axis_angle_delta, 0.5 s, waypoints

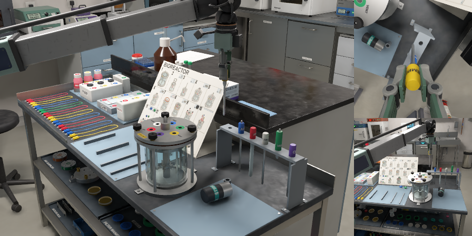R 855 -434 1131, 0 0 -100, 89 46 0, 17. Base. Camera -18 -1361 1501, 55 75 -38, 80 -60 -2

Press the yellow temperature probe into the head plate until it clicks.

position: -12.7 1.1 3.2; gripper: 0.0
